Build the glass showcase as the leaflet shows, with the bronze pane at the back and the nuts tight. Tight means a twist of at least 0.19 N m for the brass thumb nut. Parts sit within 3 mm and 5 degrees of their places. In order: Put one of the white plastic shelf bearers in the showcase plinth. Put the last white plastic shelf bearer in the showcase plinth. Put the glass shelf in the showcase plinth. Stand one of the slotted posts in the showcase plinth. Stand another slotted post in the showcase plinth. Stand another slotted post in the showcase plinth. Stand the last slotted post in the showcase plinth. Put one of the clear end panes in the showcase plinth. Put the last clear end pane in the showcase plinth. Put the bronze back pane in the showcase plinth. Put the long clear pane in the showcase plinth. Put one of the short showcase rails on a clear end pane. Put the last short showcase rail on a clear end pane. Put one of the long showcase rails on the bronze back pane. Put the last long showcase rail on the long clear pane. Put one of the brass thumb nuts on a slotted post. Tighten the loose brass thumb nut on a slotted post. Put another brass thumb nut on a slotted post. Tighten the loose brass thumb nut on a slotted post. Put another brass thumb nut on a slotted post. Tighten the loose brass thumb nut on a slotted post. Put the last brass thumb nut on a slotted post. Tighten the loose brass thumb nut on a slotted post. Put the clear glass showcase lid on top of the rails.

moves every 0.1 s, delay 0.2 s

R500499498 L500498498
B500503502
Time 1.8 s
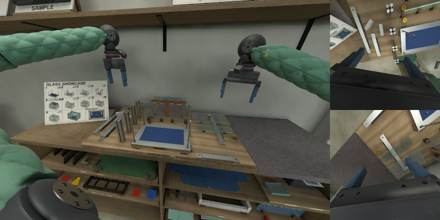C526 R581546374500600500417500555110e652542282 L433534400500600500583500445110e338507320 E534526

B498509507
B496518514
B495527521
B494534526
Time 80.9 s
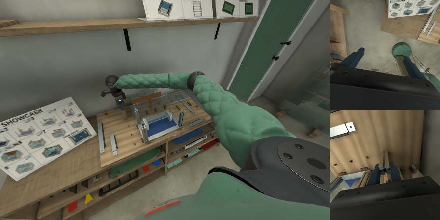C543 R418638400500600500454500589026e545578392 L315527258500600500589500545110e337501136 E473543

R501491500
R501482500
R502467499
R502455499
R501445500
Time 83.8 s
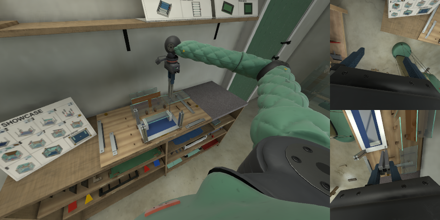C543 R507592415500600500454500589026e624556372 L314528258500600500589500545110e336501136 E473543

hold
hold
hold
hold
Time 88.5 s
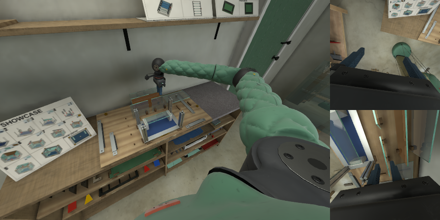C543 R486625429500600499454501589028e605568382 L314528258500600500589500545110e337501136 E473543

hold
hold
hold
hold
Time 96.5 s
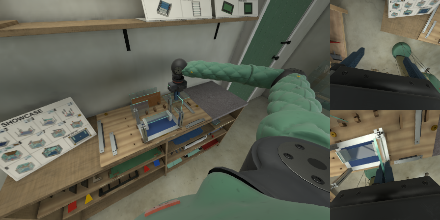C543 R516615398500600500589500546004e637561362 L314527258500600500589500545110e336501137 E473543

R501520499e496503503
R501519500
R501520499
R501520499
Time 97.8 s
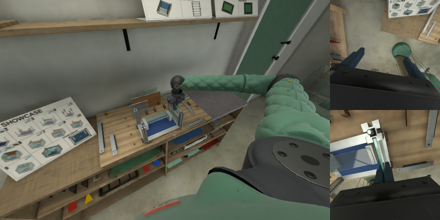C543 R516637398500600500589500546004e636567363 L314527258500600500589500545110e336501137 E473543

hold
hold
hold
hold
hold
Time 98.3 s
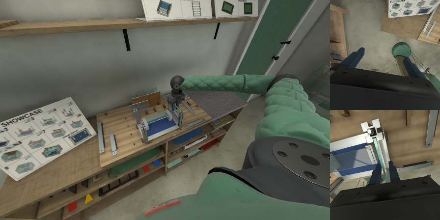C543 R516638398500600500589500546022e636567363 L314527258500600500589500545110e336501137 E473543

hold
R501491499
R501481500
R498466500
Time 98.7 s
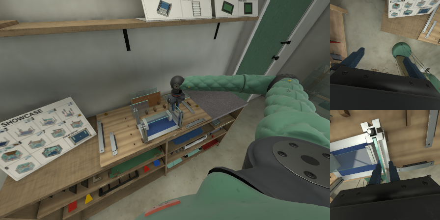C543 R516637398500600500589500546022e636567363 L314527258500600500589500545110e336501137 E473543

R492456501500497500506
R476464504500484500500e475494520
R458480508500469500500e458499531
R445496511500462500500e447505536
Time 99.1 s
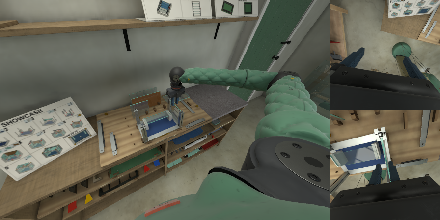C543 R513623398500600500587500550025e635564364 L314527258500600500589500545110e336501137 E473543

R441506511500460500500
R439508510500459500500
R440507510501459500500
R440507510501459501500
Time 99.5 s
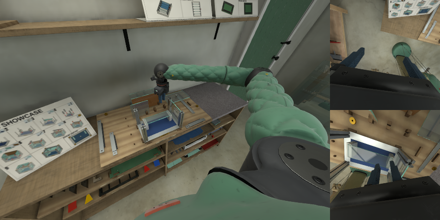C543 R489622403500600500546500589028e616566377 L313528259500600500589500545110e336501137 E473543

R442507510500460501500e440506521
R446507509500463501500e443504517
R451506509501467501500e447504513
R466505507501476501500e461504508
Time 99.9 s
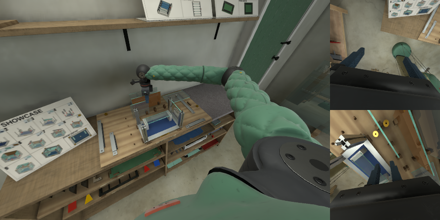C543 R462626407500600499485501599028e590569388 L314527258500600500589500545110e337501136 E473543

R480503504500485500500e473502505
R493500502500493500500
R499498500
hold
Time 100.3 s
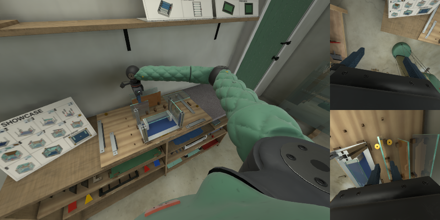C543 R448628410501600499455501589028e575569391 L314528258500600500589500545110e337501136 E473543

hold
R502507499
R502516499
R502524500
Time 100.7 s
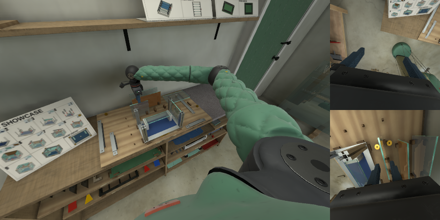C543 R448628410500600500454500589028e573569392 L314527258500600500589500545110e337501136 E473543

R502527500500500501500
R502524499
R502516499
R502507499
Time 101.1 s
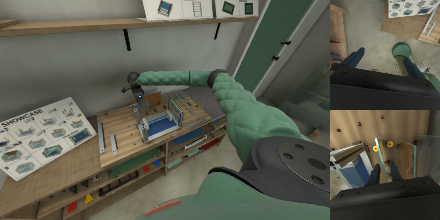C543 R448639410500600500454500589028e574574391 L314528258500600500589500545110e337501136 E473543

hold
hold
R501499499500500500472
hold
hold
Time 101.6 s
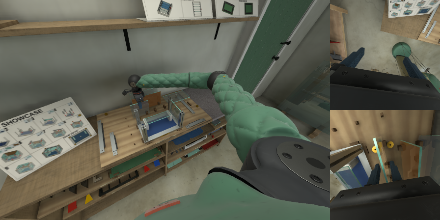C543 R448643410500600500454500589028e574576391 L314528258500600500589500545110e337501136 E473543

hold
hold
hold
hold
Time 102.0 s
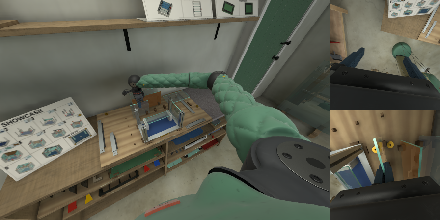C543 R448643410500600500454500589004e574576391 L314528258500600500589500545110e337501136 E473543

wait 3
R502498499
hold
hold
R502490499
R502481499
R502465499
R502453498
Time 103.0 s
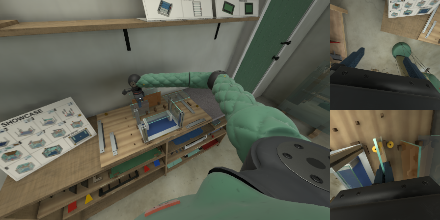C543 R449640410500600500454500589004e574576390 L314528258500600500589500545110e337501136 E473543

R502444496
R502443493500501500500
R503448485500506500500e496478503
R505453479500514500500e499479502
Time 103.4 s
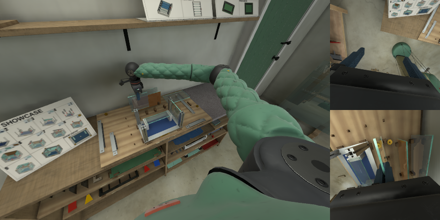C543 R449620409500600500455500589004e575568391 L314527258500600500589500545110e337501136 E473543

R506464474500527500500
R507470470500539500500
R508477466499543500500
R509480462499544500500
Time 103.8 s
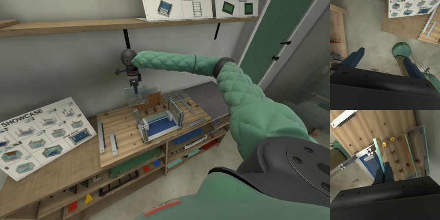C543 R451602399500600500484500599004e577559392 L314528258500600500589500545110e337501136 E473543

R509482459500545500500e500492500
R509483458500544500500
R509485457499544500500
R509491460499542500500
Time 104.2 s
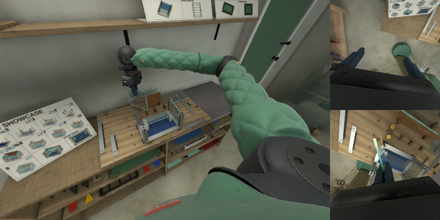C543 R454596382500600501550500587004e579558392 L314529258500600500589500546110e337502136 E473543

R506505471500531500500
R504522482500518500500e497510501
R503526491499508500500
R502518498
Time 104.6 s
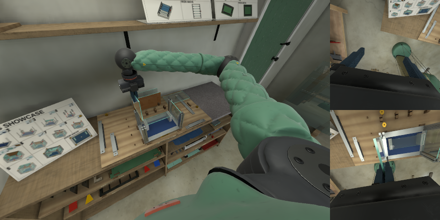C543 R456596368500600501587500549004e580556392 L314529258500600500589500546110e336502136 E473543

R501507500
R502502499
hold
hold
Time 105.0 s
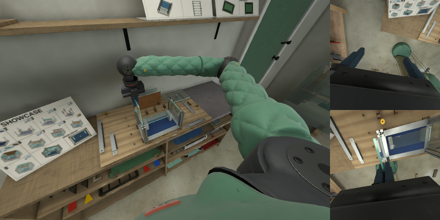C543 R457601366500600500589500546004e580558391 L314527258500600500589500545110e337500136 E473543

R501498499
R501500500
R502501500
R502502500
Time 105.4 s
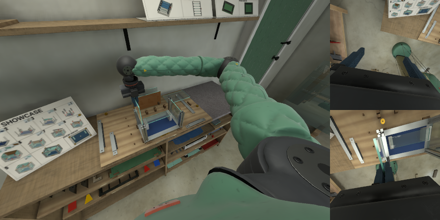C543 R457601366500600500589500546004e580558392 L314527258500600500589500545110e337501137 E473543

R502502499
R501503499
R501502499
R502501499
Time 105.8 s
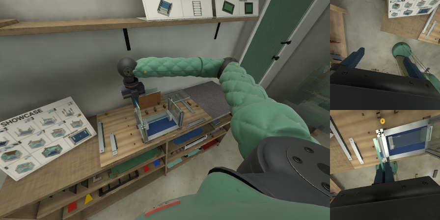C543 R457602366500600500589500546004e580559391 L314527258500600500589500545110e337501136 E473543

R502501500
hold
hold
hold
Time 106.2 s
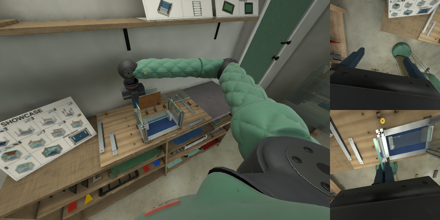C543 R457604367500600500589500546004e580560391 L314527258500600500589500545110e337501137 E473543

R501504499
R501511499
R502516499
R502518500
R502520500
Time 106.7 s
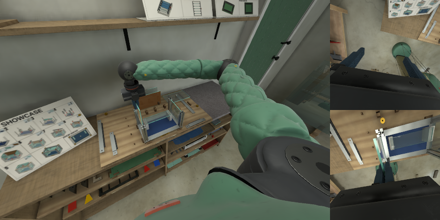C543 R457607367500600500589500546004e580561391 L314527258500600500589500545110e337501137 E473543

R501521499
R501520499e497508500
R502520499
R502520499
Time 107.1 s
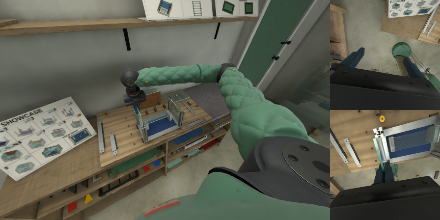C543 R457616367500600500589500546004e581566391 L314527258500600500589500545110e337501136 E473543

R502521499
R501519500
R501519499
R501519499
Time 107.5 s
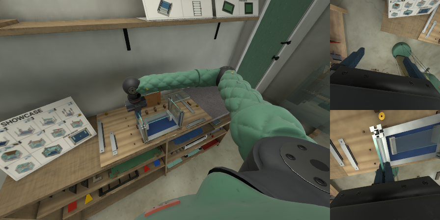C543 R457626367500600500589500546004e581570390 L314527258500600500589500545110e337501137 E473543

R501517500
R501512500
R502508499
hold
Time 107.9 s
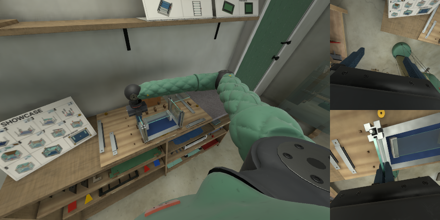C543 R457635366500600500589500546004e581575389 L314527258500600500589500545110e337501136 E473543

hold
R501499500
hold
R501499500500500500518
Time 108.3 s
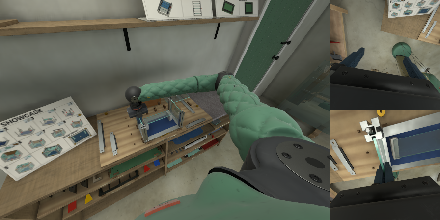C543 R457637367500600500589500546004e581576389 L314527258500600500589500545110e337501137 E473543

hold
hold
hold
hold
hold
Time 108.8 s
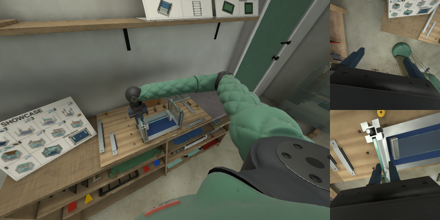C543 R457637367500600500589500546022e581576389 L314527258500600500589500545110e337500137 E473543

hold
R502492499
R502482500
R501468506e497484503
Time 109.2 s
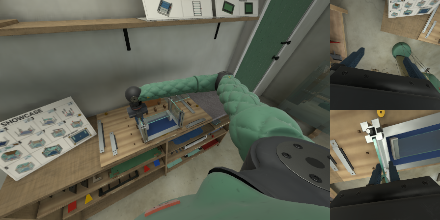C543 R457637367500600500589500546022e581576389 L314527258500600500589500545110e337501137 E473543

R501459514500498500516e499477504
R503463527500484500500
R504472540500469500500
R504484550500462500500
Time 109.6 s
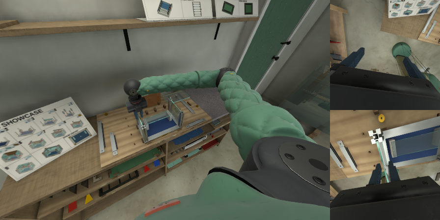C543 R457626370500600500588500547023e582570390 L314527258500600500589500545110e337501136 E473543

R504495556500460500500
R504500560500460500500
R503500560501460500500
R503500560501460500500e490494503
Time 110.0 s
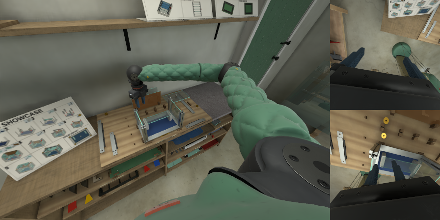C543 R458618391500600499552501585038e584564390 L314527258500600500589500545110e337501137 E473543

R504500560501459501500
R504500556501462501500
R504501551501466500500
R503500536501475500500
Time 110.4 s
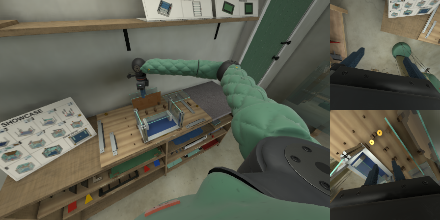C543 R459619417500600499494501600038e583562390 L314528258500600500589500545110e337501136 E473543

R502499523501484500500
R501499510501492500500
hold
hold
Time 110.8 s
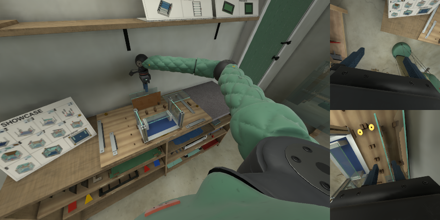C543 R459620434500600499456501590038e579562391 L314528258500600500589500545110e337501136 E473543

hold
R502506500
R502515501
R502528500
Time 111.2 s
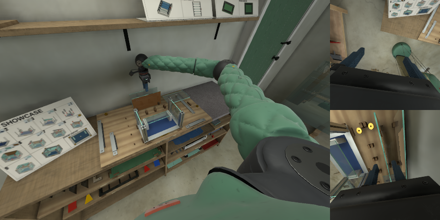C543 R459620435500600500454500589038e579562391 L314527258500600500589500545110e337501136 E473543

R501536500
R501536499
R501531499
R502523499
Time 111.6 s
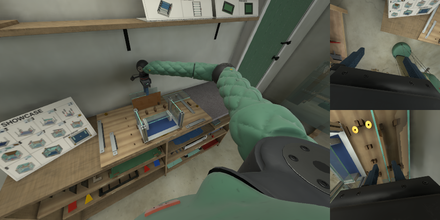C543 R459631435501600500454500589038e578567391 L314527258500600500589500545110e337501136 E473543

R502514500
R502506499
hold
hold
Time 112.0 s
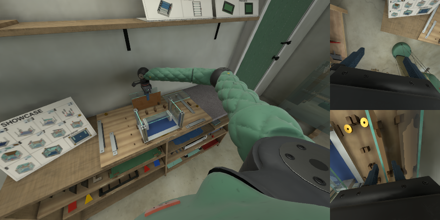C543 R459642435500600500454500589038e578572390 L314527258500600500589500545110e337501136 E473543

R501498500500500501462
Re495499501
hold
hold
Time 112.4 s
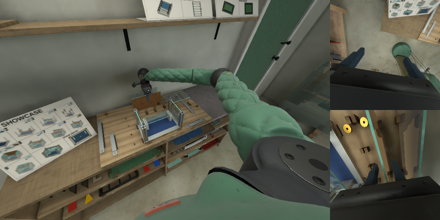C543 R459643435500600500454500589038e578572390 L314527258500600500589500545110e337501136 E473543

hold
hold
hold
hold
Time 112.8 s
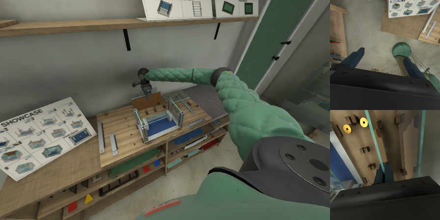C543 R459642435500600500454500589004e578571390 L314528258500600500589500545110e337501136 E473543

R502493499
R502485499
R501469500
R502457498
R504449493
R508448486
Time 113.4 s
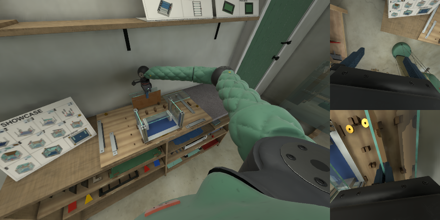C543 R460637435500600500454500589004e579569390 L314527258500600500589500545110e337501135 E473543

R513453476
R518461466
R521466461e521486495
R523469458e522486494
